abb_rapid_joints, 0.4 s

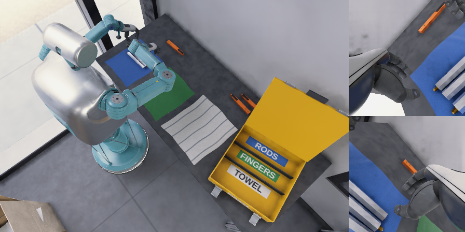R joints 79 13 -86 96 33 -90 87, 530 -2 63, 0 -1 -100, 100 -9 1, 40, tips 15 20 124, 21 74 125, 4 75 125. L joints 40 27 -25 106 30 -85 16, 555 196 65, 0 0 -100, -96 28 0, 40, tips 15 -19 124, 21 -74 125, 4 -74 125. Torso joints 264. Base. Camera -86 -770 1339, 27 28 -92, 64 -77 -4
T_ROB_R: MoveAbsJ [79.0,12.8,-85.9,96.4,32.9,-90.1,86.9], vmax, fine, tool0;
T_ROB_R: g_MoveTo 40.0;
T_ROB_R: Set_thumb [15.4,19.5,124.1];
T_ROB_R: Set_index [21.3,74.3,125.2];
T_ROB_R: Set_middle [4.3,74.6,124.7];
T_ROB_L: MoveAbsJ [40.3,27.1,-25.3,106.1,30.5,-84.6,15.9], vmax, fine, tool0;
T_ROB_L: g_MoveTo 39.8;
T_ROB_L: Set_thumb [15.3,-19.4,124.5];
T_ROB_L: Set_index [21.0,-74.0,125.4];
T_ROB_L: Set_middle [3.8,-74.3,125.5];
Set_torso [263.9];
Set_base [0.0,0.0,0.0];

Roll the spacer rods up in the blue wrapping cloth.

T_ROB_R: MoveAbsJ [78.0,15.5,-87.9,94.8,32.0,-84.9,85.8], vmax, fine, tool0;
T_ROB_R: g_MoveTo 39.7;
T_ROB_R: Set_thumb [15.6,19.2,124.1];
T_ROB_R: Set_index [21.3,74.4,125.1];
T_ROB_R: Set_middle [4.3,74.7,124.6];
T_ROB_L: MoveAbsJ [42.2,23.3,-28.1,97.3,28.5,-78.9,13.3], vmax, fine, tool0;
T_ROB_L: Set_thumb [15.5,-19.1,124.5];
T_ROB_L: Set_index [21.0,-74.1,125.3];
T_ROB_L: Set_middle [3.9,-74.3,125.4];
Set_base [-0.2,0.0,0.0];
